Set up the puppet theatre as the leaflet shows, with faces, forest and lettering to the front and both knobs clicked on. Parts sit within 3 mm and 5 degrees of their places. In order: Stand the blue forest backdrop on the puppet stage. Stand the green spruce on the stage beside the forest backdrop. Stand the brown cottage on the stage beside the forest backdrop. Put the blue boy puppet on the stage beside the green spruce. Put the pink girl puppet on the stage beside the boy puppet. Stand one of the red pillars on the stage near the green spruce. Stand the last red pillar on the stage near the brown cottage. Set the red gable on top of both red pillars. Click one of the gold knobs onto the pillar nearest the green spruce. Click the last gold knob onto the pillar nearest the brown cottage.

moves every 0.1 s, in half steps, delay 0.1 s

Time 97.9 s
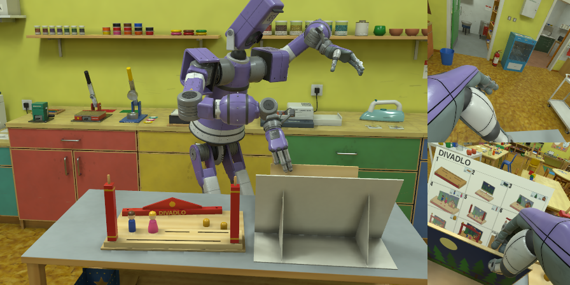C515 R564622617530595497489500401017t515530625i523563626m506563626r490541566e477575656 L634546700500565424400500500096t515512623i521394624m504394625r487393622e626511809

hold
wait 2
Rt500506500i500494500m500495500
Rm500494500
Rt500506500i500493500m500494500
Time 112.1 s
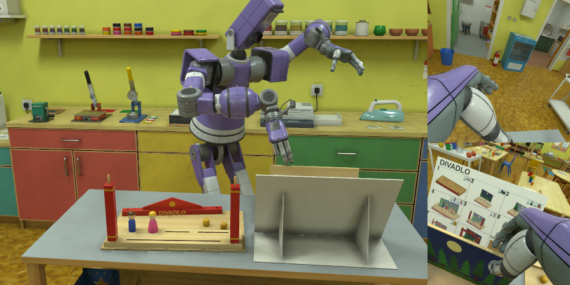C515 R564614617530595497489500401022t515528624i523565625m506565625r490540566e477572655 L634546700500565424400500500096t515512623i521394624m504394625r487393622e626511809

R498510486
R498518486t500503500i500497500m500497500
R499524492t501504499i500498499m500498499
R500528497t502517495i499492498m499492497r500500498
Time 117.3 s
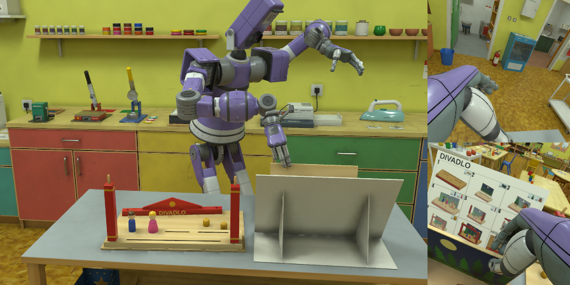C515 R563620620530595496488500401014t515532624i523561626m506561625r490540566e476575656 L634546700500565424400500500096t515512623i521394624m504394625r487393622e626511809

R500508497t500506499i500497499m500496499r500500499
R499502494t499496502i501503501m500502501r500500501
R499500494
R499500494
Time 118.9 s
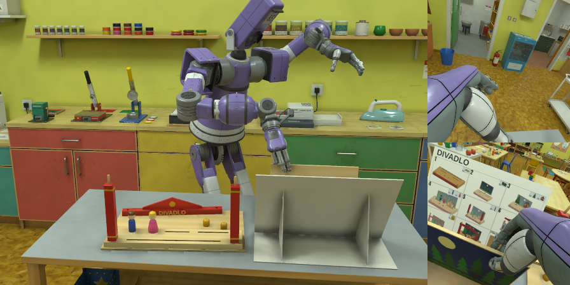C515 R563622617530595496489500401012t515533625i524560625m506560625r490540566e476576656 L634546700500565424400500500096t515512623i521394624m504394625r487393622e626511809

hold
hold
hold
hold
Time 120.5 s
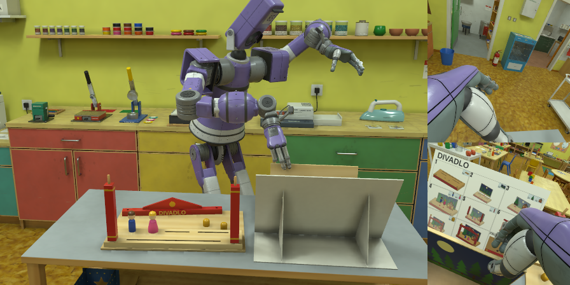C515 R563618617530595496489500401022t515528625i524565625m506565625r490540566e476574656 L634546700500565424400500500096t515512623i521394624m504394625r487393622e626511809

R475440507484488498500t500491500i500508500m500509500
R464440509477484498500i500507500m500507500
R455442512472480497500
R455446512472480497500
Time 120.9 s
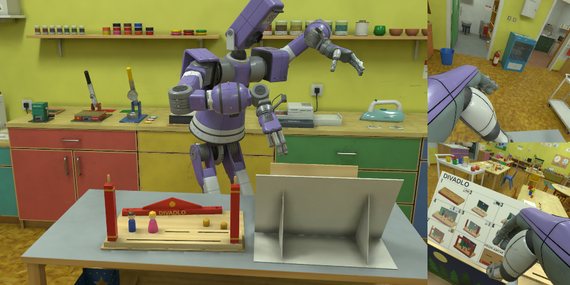C515 R557605618531594487496487401037t515521625i524573625m506573625r490540566e468569656 L634546700500565424400500500096t515512623i521394624m504394625r487393622e626511809

R459452510474482499500
R468464507481486499500
R479476505488490499500
R489488502
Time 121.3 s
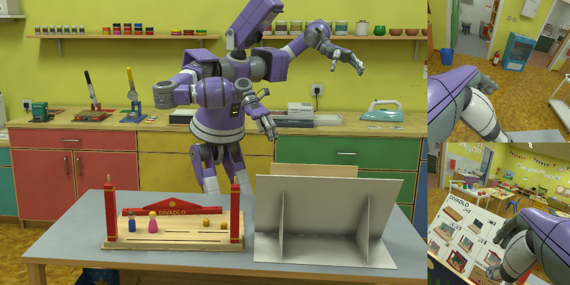C515 R549596620535590475508470405039t515520625i524574626m506574625r490540566e454566660 L634546700500565424400500500096t515512623i521394624m504394625r487393622e626511809

hold
R500500500500500500500
hold
R500502500t500505500i500497500m500497500
R506506499503504500500t500507500i500495500m500495500
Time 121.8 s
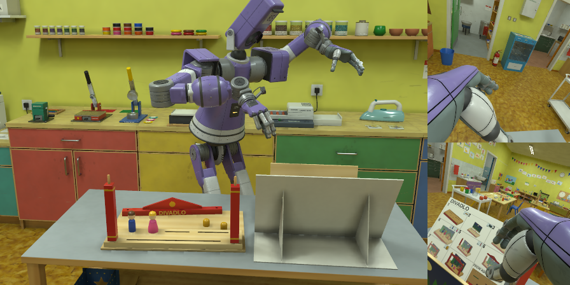C515 R547593620536589473511467406039t515520625i524574626m506574625r490540566e451565661 L634546700500565424400500500096t515512623i521394624m504394625r487393622e626511809

R514514500508510499500t500507500i500495500
R527534500516514499500t500505500i500494500m500495500
R537552497523518502500t500501500i500499500m500499500
R542564496529520504500t501510498i499495499m500496499r500500499
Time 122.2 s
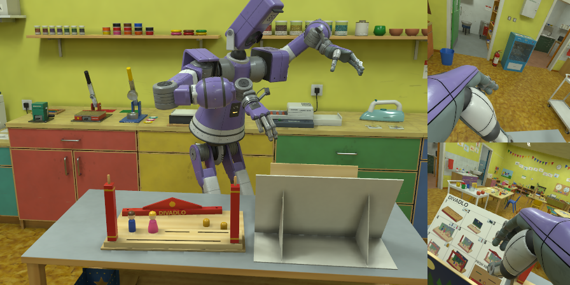C515 R550597620535591476505473404027t515527625i524568626m506569625r490540566e457567659 L634546700500565424400500499096t515512623i521394624m504394625r487393622e626511809

R545570495530518502500t500503500i500497500m500498500r500501500
R540568496526516501500t500505500i500495500m500496500
R531560498520512502500i500496500m500496500
R518548498510508503500m500496500
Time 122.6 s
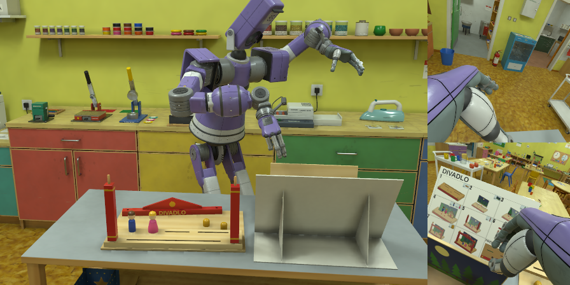C515 R558610620531595490493492401018t515532624i524564625m506566625r490540566e471573656 L634546700501565424400500499096t515512623i521394624m504394625r487393622e626511809

R508538499504504501500t500505499m500498500r500499500
R503526500t501514495i499493498m500495498r500500497
R498518499t500502499i500499500m500499500r500499500
Rt500496501m500499501
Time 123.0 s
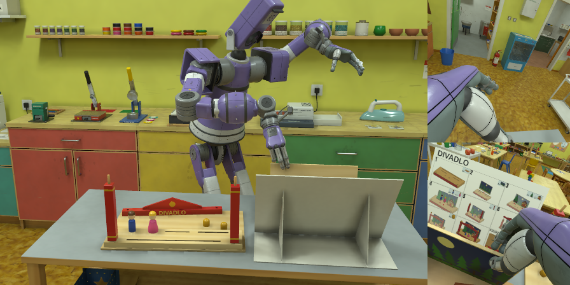C515 R562621620529595496488500401008t515537623i523560625m506562625r490540566e476576656 L634546700500565424400500500096t515512623i521394624m504394625r487393622e626511809

R498504496t499492502i501502501
R500500493
R500500493
R499498494
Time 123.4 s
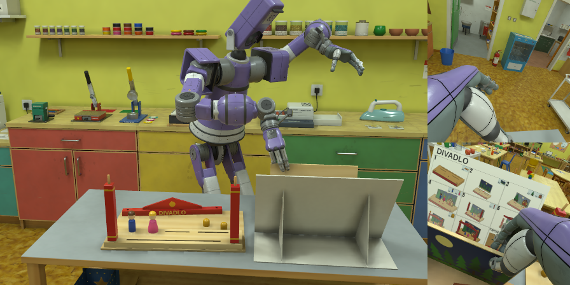C515 R562622619530595496488500401012t515533624i524560625m506561626r490540566e475576657 L634546700500565424400500500096t515512623i521394624m504394625r487393622e626511809

R499500494
R499500494t500501500
R499500494
hold
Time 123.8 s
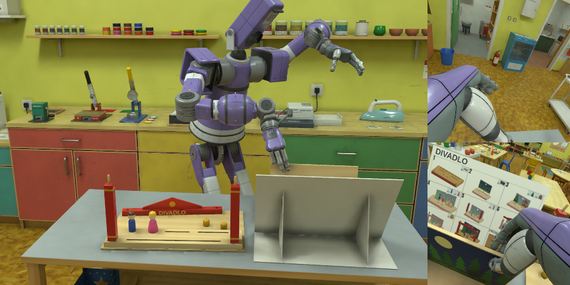C515 R562622618530595496488500401013t515532624i524560625m506561626r490540566e475576657 L634546700500565424400500500096t515512623i521394624m504394625r487393622e626511809

R500500497
hold
hold
hold
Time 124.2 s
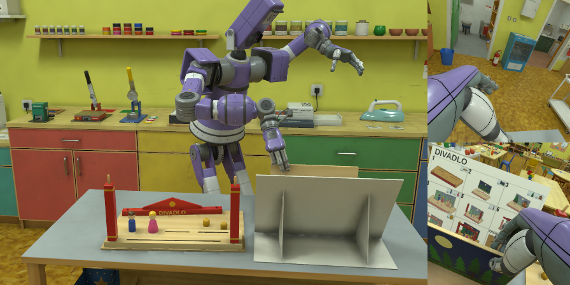C515 R562622617530595496488500401012t515533624i524560625m506561626r490540566e475576657 L634546700500565424400500500096t515512623i521394624m504394625r487393622e626511809

hold
hold
hold
hold
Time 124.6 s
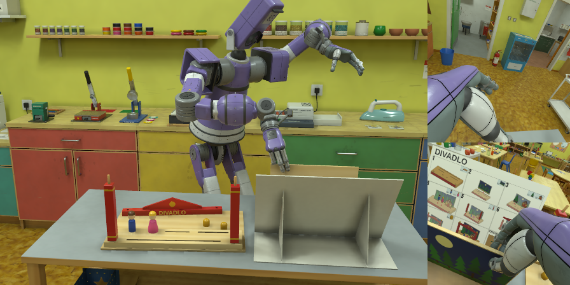C515 R562622617530595496488500401012t515533624i524560625m506561626r490540566e475576657 L634546700500565424400500500096t515512623i521394624m504394625r487393622e626511809

hold
hold
Rt500496500i500504500m500504500
R500498503t500495500i500505500m500505500
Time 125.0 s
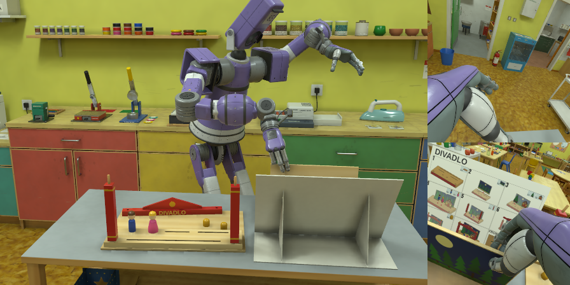C515 R562622617530595496488500401012t515533624i524560625m506561626r490540566e475576657 L634546700500565424400500500096t515512623i521394624m504394625r487393622e626511809

R500492503
R500486500
R498474499
R497464498498498499500t500498500i500502500m500502500
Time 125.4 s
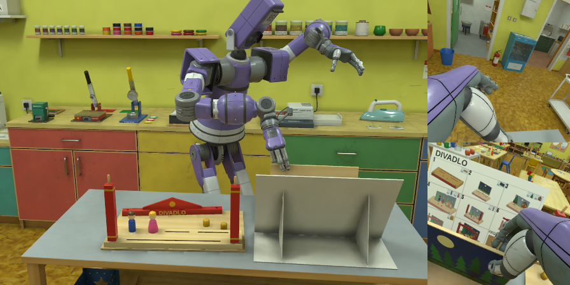C515 R562620618530595496488500401022t515529624i524565625m506565626r490540566e475576656 L634546700500565424400500500096t515512623i521394624m504394625r487393622e626511809

R486460495492496497500t500492500i500507500m500507500
R477460491486496495500t500492500i500508500m500508500
R466468486482494494500
R462478485480492493500
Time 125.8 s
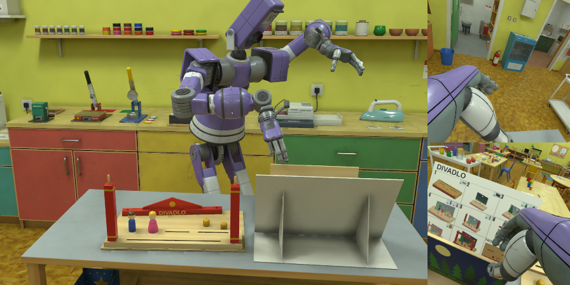C515 R559612616532594491490494401033t515523624i524571626m506571626r490540566e471572656 L634546700500565424400500500096t515512623i521394624m504394625r487393622e626511809

R465486487483494493500
R477492491486496495500
R489496495492498497500
hold
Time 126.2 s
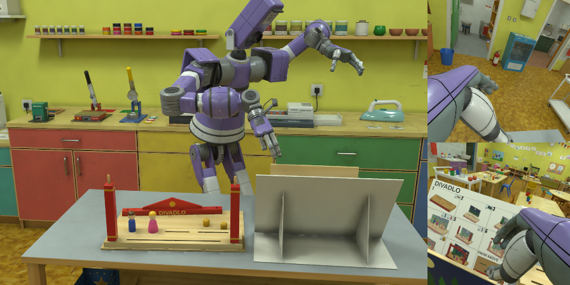C515 R552608613537591481494482402038t514520624i524574626m506574626r490540566e461572658 L634546700500565424400500500096t515512623i521394624m504394625r487393622e626511809

hold
hold
hold
hold
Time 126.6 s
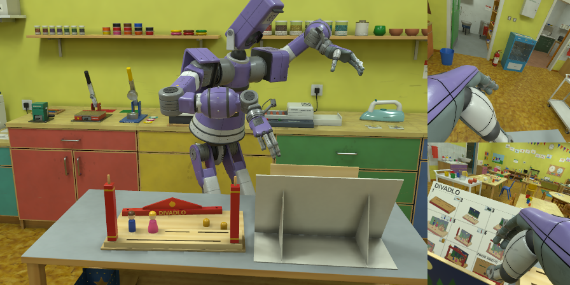C515 R552608613537591480494481402038t514520624i524574626m506574626r490540566e460572659 L634546700500565424400500500096t515512623i521394624m504394625r487393622e626511809

hold
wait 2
B500497498
B501491496
B501486493
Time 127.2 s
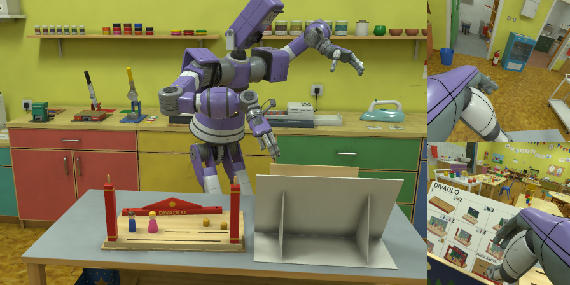C515 R551608612537591480494481402038t514520624i524574626m506574626r490540566e460572659 L633546699500565424400500500096t515512623i521394624m504394625r487393622e626511808

B501482491
B502478489
B502474487
B502471485
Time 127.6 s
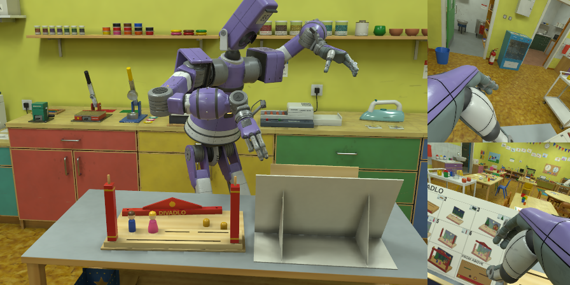C515 R539608606537591479491481402038t514520624i524574626m506574626r490540566e451572655 L624546691498565424400500503096t515512623i521394624m504394625r487393622e621511801

B502468484
B502466483
B502464482
B502463481
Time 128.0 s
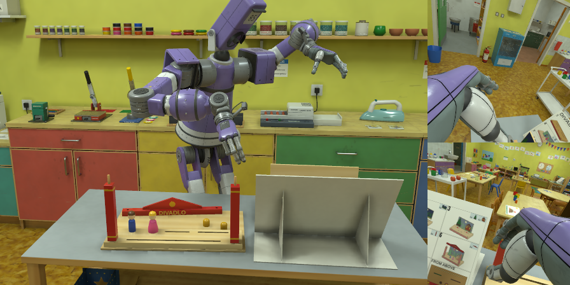C515 R519608597535591477486481403038t514520624i524574626m506574626r490540566e434572651 L608546677494565425400500508096t515512623i521394624m504394625r487393622e611511788

B502464482
B502463481
B503464482
B503466483
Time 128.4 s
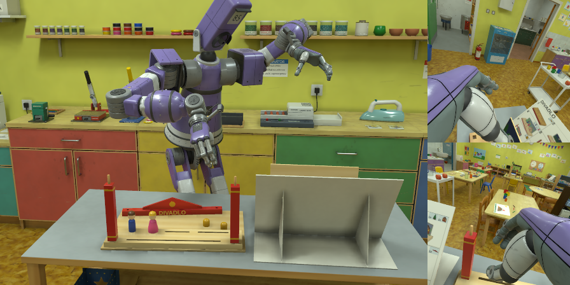C515 R496608588534591475480481404038t514520624i524574626m506574626r490540566e414572647 L589546662490565425401500514096t515512623i521394624m504394625r487393622e598511773

B502468484
B501470485
B501474487
B502478489
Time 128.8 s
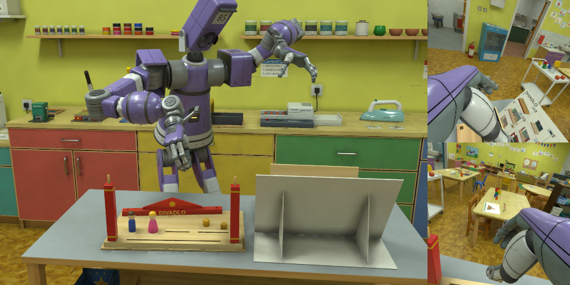C515 R476608581533591474476481405038t514520624i524574626m506574626r490540566e397572644 L573546651486565426402500518096t515512623i521394624m504394625r487393622e587511761

B502481490
B501486493
B501491495
B500495497
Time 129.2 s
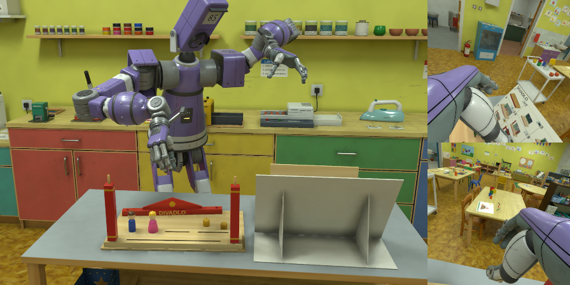C515 R465608577532591473473481405038t514520624i524574626m506574626r490540566e386572642 L564546645484565426402500521096t515512623i521394624m504394625r487393622e580511753

hold
hold
hold
hold
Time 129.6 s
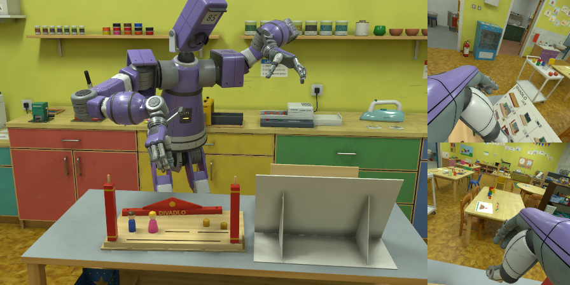C515 R464608578532591473473481406038t514520624i524574626m506574626r490540566e385572642 L563546645484565426402500521096t515512623i521394624m504394625r487393622e579511752

hold
R494506501500496503500
R486514502501490506500
R477526505503482510500
R468534507503474512500
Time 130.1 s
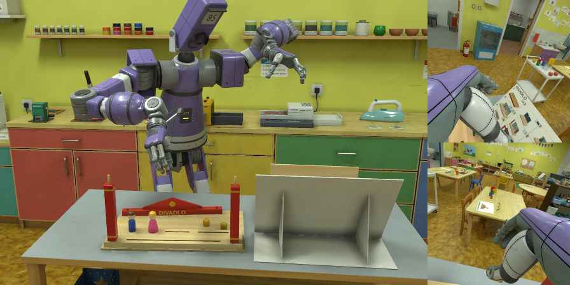C515 R463610578531591474477481405038t514520624i524574626m506574626r490540566e383571643 L563546645484565426402500521096t515512623i521394624m504394625r487393622e579511752

R464538506502472514500
R463542508504470515500
R461544509504468515500
R463542508504470515500
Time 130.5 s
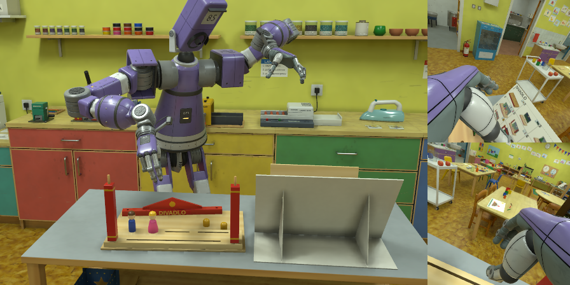C515 R455618580525595482499482402038t514520624i524574626m506574626r490540566e376570648 L563546645484565426402500521096t515512623i521394624m504394625r487393622e579511752

R463542508504470515500
R464540509504470515500
R463542508504470515500
R464544509504468515500
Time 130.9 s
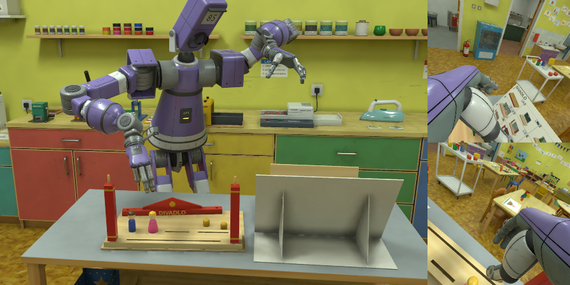C515 R446628582517598490524486404038t514520624i524574626m506574626r490540566e371569652 L563546645484565426402500521096t515512623i521394624m504394625r487393622e579511752

R463542508503468517500
R463542508503470517500
R464540509504472515500
R469536510504474515500
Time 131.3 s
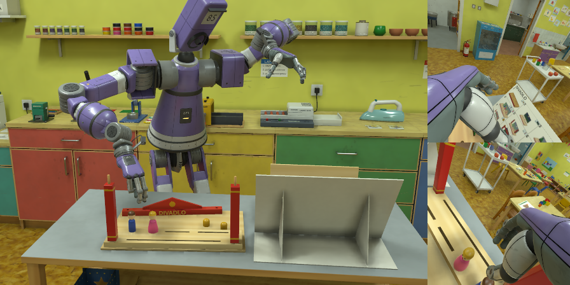C515 R439636583508600495545492411038t514520624i524574626m506574626r490540566e369568654 L563546645484565426402500521096t515512623i521394624m504394625r487393622e579511752

R475528507502478511500
R485520504503486507500
R492510501502494504500
hold
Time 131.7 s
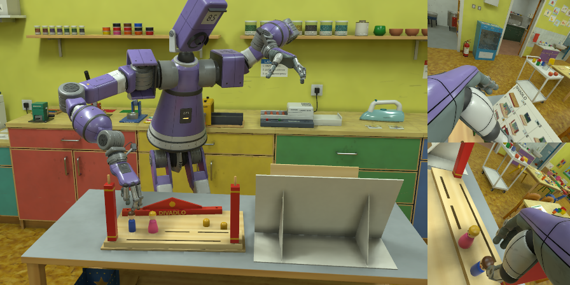C515 R432644585499600498561499420038t514520624i524574626m506574626r490540566e369568654 L563546645484565426402500521096t515512623i521394624m504394625r487393622e579511752

hold
R500508500
R500520500
R500532500
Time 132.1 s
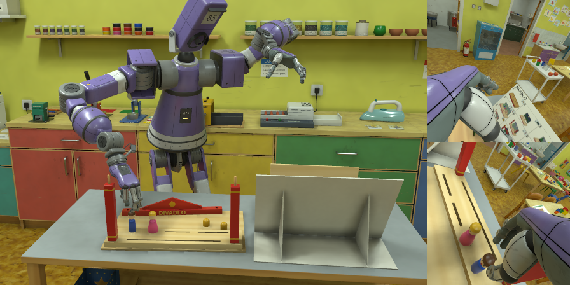C515 R432645585498600498561500421038t514520624i524574626m506574626r490540566e369568654 L563546645484565426402500521096t515512623i521394624m504394625r487393622e579511752

R500538500
R500530500
R500518500
R502508501
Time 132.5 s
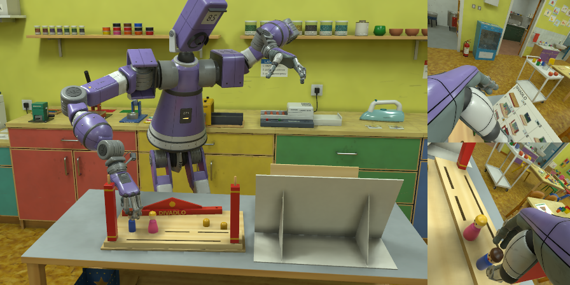C515 R432652585498600499561500421038t514520624i524574626m506574626r490540566e370571653 L563546645484565426402500521096t515512623i521394624m504394625r487393622e579511752

R500502500
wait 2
Rt501503500i500497500m500496500
Rt501505500i500494500m500494500
hold
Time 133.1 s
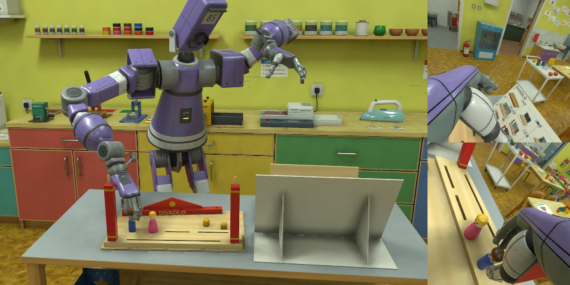C515 R432653585498600498561500421035t515522624i524572626m506572626r490540566e371571653 L563546645484565426402500521096t515512623i521394624m504394625r487393622e579511752

Rt500504500i500494500m500494500
Rt500504500i500494500m500494500
Ri500494500m500494500
Rt500504500i500494500m500494500
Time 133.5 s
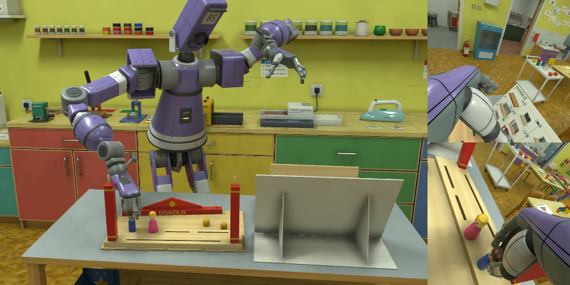C515 R432653585498600498561500421024t515526624i524566626m506565626r490540566e371571653 L563546645484565426402500521096t515512623i521394624m504394625r487393622e579511752

Rt500504500i500494500m500494500
Rt500499500i500494500m500494500
Rt500503499i499498499m500498499
Rt500509498i499498499m500497498r500501498
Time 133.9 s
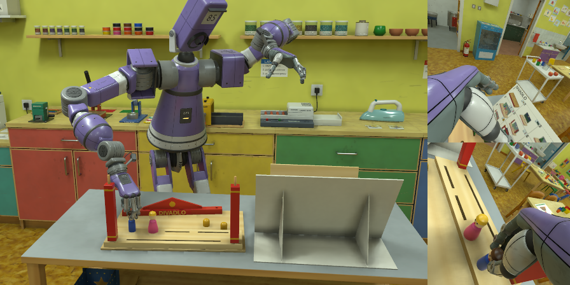C515 R432653585498600498561500421018t515526625i525559626m506559626r490540566e371571653 L563546645484565426402500521096t515512623i521394624m504394625r487393622e579511752

Rm500499498r500500497
Rt501510498i499496499m500496498
R500494500r500500497
R500486500r500500497
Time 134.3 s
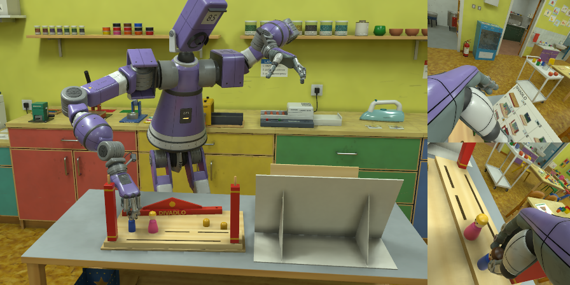C515 R432653585498600498561500421016t515529624i524561626m507560626r490540564e371571653 L563546645484565426402500521096t515512623i521394624m504394625r487393622e579511752

R502474501
R505466503t500508498r500500497
R510460510500506500500
R520460520500512500500
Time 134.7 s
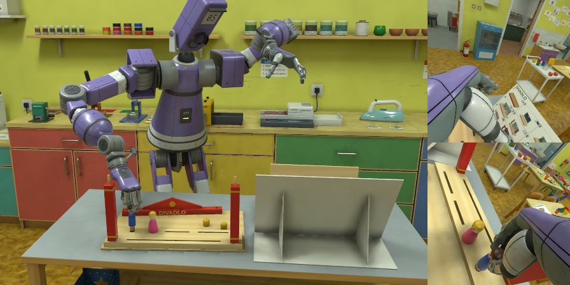C515 R432648585498600498561500421016t515529624i524560626m507560626r490540561e369569653 L563546645484565426402500521096t515512623i521394624m504394625r487393622e579511752

R533464529500518500500r500501498e498488499
R538474532502522501500
R533482529502520501500
R524490522500514500500r500502499
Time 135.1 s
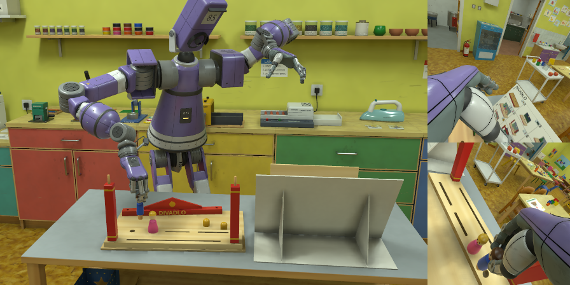C515 R439640592498600499549500413016t515529624i524560626m507560626r490541558e369567654 L563546645484565426402500521096t515512623i521394624m504394625r487393622e579511752

R513494509500508500500
hold
R502500501500500500500
hold
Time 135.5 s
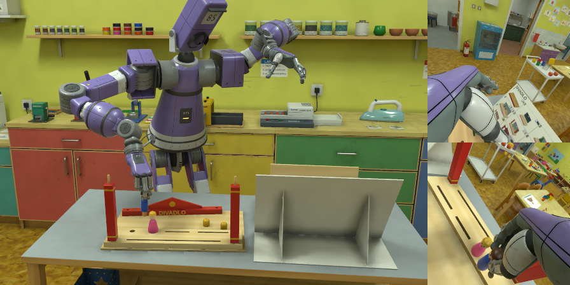C515 R442638594498600499544500410016t515529624i524560626m507560626r490543557e369568653 L563546645484565426402500521096t515512623i521394624m504394625r487393622e579511752

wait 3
R498500499
hold
hold
R500500500
hold
hold
B499502503
B498506512
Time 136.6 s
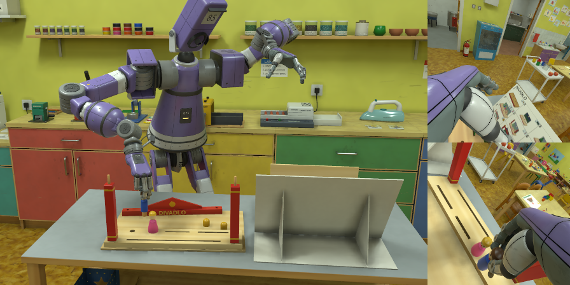C515 R441638594498600499545500410016t515529624i524560626m507560626r490543557e369568653 L563546645484565426402500521096t515512623i521394624m504394625r487393622e579511752

B495511524
B492517537
B489522549
B487526559
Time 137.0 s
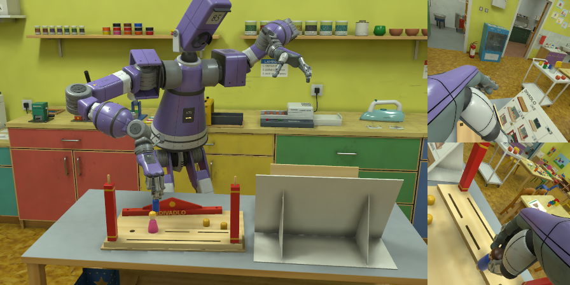C515 R454639596498600499550500414016t515529624i524560626m507560626r490543557e378568650 L572546654489565425401500515096t515512623i521394624m504394625r487393622e581511763

B485529566
B484531570
B483533574
R499500502 B483533575
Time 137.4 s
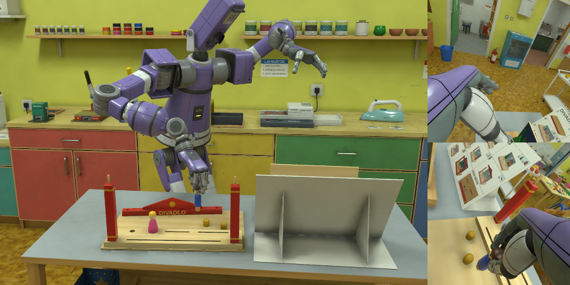C515 R491639607498600498566500425016t515529624i524560626m507560626r490543557e406568646 L595546688504565424400500495096t515512623i521394624m504394625r487393622e582511796

B483532573
B484530568
B486528563
B488524555
